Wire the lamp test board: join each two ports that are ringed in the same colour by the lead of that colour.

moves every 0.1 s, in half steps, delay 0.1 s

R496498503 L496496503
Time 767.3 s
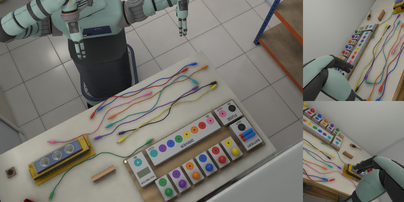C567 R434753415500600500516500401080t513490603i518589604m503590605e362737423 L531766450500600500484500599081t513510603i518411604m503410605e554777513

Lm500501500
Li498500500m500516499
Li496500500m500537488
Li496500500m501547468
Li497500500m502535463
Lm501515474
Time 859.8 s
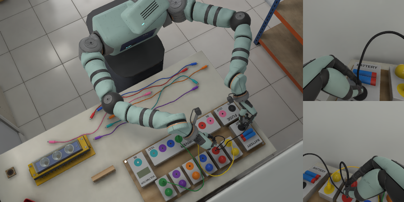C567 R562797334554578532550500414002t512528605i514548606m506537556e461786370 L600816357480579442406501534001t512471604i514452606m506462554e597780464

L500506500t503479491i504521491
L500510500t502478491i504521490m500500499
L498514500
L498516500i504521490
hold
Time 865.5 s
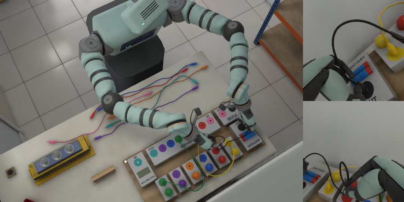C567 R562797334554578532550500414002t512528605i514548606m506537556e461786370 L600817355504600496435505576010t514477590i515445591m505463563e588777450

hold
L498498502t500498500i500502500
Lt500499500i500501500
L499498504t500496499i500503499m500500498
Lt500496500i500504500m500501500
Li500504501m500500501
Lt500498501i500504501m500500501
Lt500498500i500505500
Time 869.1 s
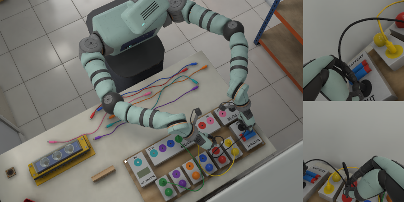C567 R562797334554578532550500414002t512528605i514548606m506537556e461786370 L600818355503600496435505576000t514471590i516456592m505462553e588777450

L498492502t500501499i500498499
Lt500502499i500497500
L503490508t500503500i500496500
L508486513t500506500i500492500m500500501
L513478518t500504501i499492501m500501505
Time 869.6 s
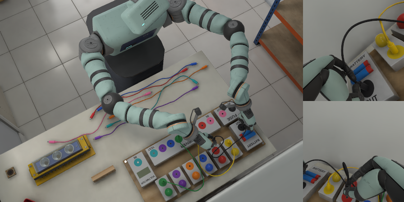C567 R562797334554578532550500414002t512528605i514548606m506537556e461786370 L601817356504600496436505576003t514473589i516453591m505462553e588776451

L518472519t500502501m500501506
L520464521i498497501m500501506
L518458521i499499500m500500504
L515460518m500500503
L510466512
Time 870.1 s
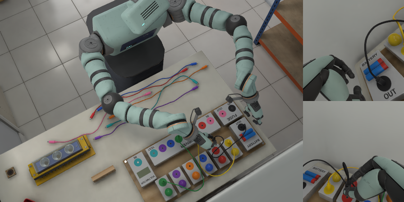C567 R562797334554578532550500414002t512528605i514548606m506537556e461786370 L607808361503600496436505576010t514477590i515444592m505464561e590774455

L503480508
L499492504
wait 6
Lt501501501i500499502
Lt501506507i498492508
Lt500517513i498480513
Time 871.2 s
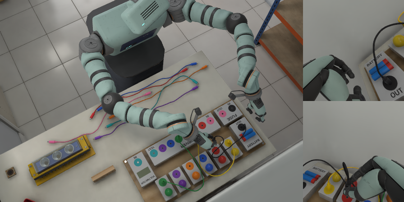C567 R562797334554578532550500414002t512528605i514548606m506537556e461786370 L608805362504600496435505576011t514477591i515444592m505464562e591772457

Lt500526512i499474510
Rt500507498 Lt498526506i500479504
Li500487499
Lt498508499
Li500498499
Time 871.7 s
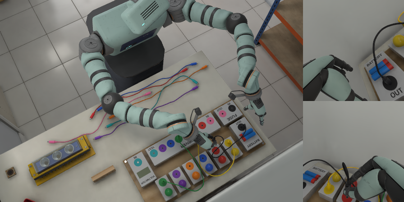C567 R562797334554578532550500414002t511528605i514548606m506537556e461786370 L608805362504600496435505576054t514506605i513415605m505464562e591772457

Lt500501500
R501496508500498500500 L499496504498500502500t500493501i500505501
R507496517 L502494510497500505500t500488501i500510501
R516494534500498500500 L505492517492500510500t500488501i500515501
R527494550500496500500 L509490525487500517500i500514501
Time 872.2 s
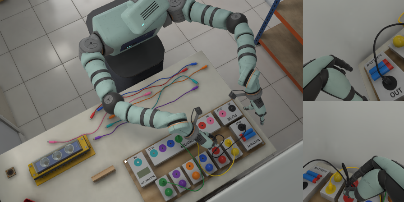C567 R563797335554578532551500414002t511528605i514548606m506537556e462786370 L608805362502600495435505576053t512505604i513417605m505464562e591772458

R536494561500494500500 L512486530486500521500t500495499i500513500
R539494566498492500500 L514486530486500521500t500496498i500512500
R539496566500492500500e532494519 L512488530486502521500t500492499i500511500
R539498568500492500500 L512488530484502521500t500490500i500508500e519508537
R539500568500492500500 L511486528484500521500t500489500i500505500
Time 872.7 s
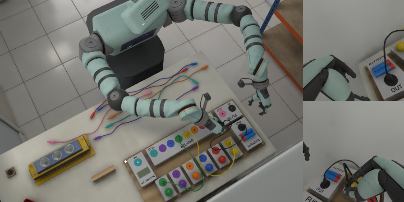C567 R572797349552578535555500417002t511528605i514548606m506537556e468784373 L611802368486597483435504576031t513494605i513436605m505464562e598774469

R541502570500492498500 L509484529486500521500t500489500i500504500
R539510570500492498500 L509488529486502521500t500499500i500502500
R539518566500492500500 L511488528486502521500t501497499i501507498m500500499
R535526559500492500500 L511488528486500521500t500499500i500501500m500500501
R527536548500494500500 L509488529484500521500t500496500m500500501
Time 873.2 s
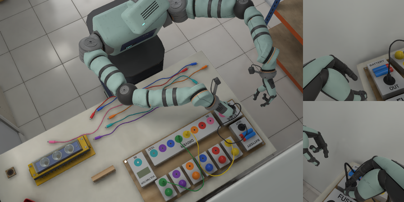C567 R584799368549578538561500421002t511528605i514548606m506537556e477784380 L614800376466589469435502576016t513482605i513444605m505464562e602777481

R514536532500496500500 L506490523487500517500t500496501
R505526515 L503492518490500512500t500496499i500504499m500500499
R497514505 L500492510495502507500t500498500i499500500m500499500
L499494504499502504500i500499500
R496498501
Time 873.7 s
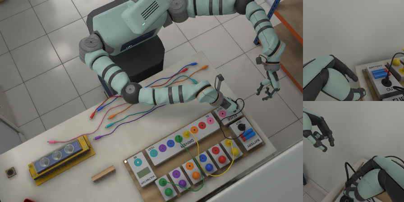C567 R590808377547578540565500424002t511528605i514548606m506537556e480789382 L617797382453578459435500576009t513477604i513446605m506464562e604779488

hold
Rt502507498i501494498
hold
hold
R494496501
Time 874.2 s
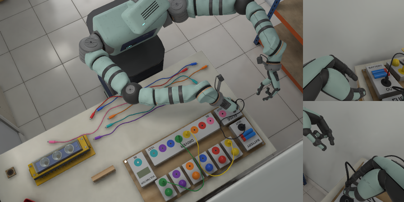C567 R590808377547578540565500424002t511528605i514548606m506537556e481789382 L617797382452578459435500576011t513477605i513444605m506463563e604779488

L496496499
hold
R496496501
L496496503
hold
R496506503
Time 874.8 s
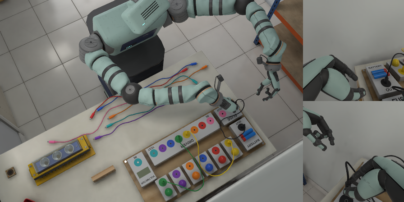C567 R590808377547578540565500424002t511528605i514548606m506537556e480789382 L617797381452578459435500576011t513477605i513444605m506463563e604779488

R496516503502500500500
R496520503
R496520501
R496518501
R496514501
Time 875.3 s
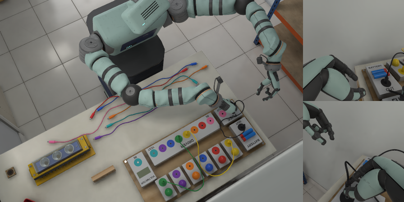C567 R590813377547578541565501424002t511528605i514548606m506537556e480791381 L617797382452578459435500576011t513477605i513444605m506463563e604779488

R496508503
R496506503
R496506501
R496506501
R496504501
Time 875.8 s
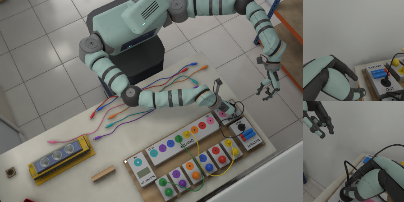C567 R590817377548578541565501424002t511528605i514548606m506537556e480794381 L617797382452578459435500576011t513477605i513444605m506463563e604779488

R496504503
Rt501508498i501493498
Rt501510497i501491497m500500499
R496500501t500511497i501490497m500500498
Rt501512496i502489496
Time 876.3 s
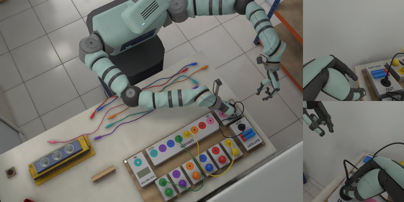C567 R590818377548578541565501424001t512528605i514548606m506537555e480794381 L616797382452578459435500576011t513477605i513444605m506463563e604779488

Rt501514495i502487495
R496504503t502521492i504480491
R496508503t502522491i504479490m500501499
R498510500i504479490
R498512500
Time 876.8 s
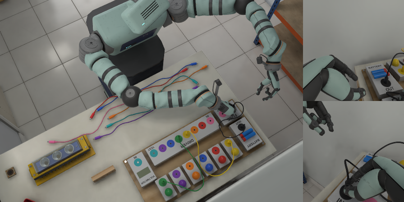C567 R590818377548578541565501424000t513529604i513547605m506537553e480795381 L616797382452578459435500576011t513477605i513444605m506463563e604779488

R498512502t501522491
hold
hold
R498510500
R500512500t501524489i504476488
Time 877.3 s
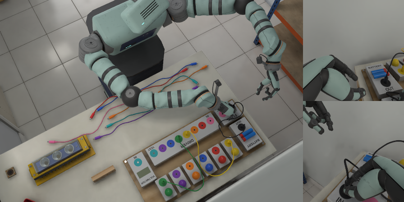C567 R590819377548577541565501424001t513529604i514547605m506538553e480795381 L616797382452578459435500576011t513477605i513444605m506463563e604779488

Rt501525489
hold
R498508502
hold
hold
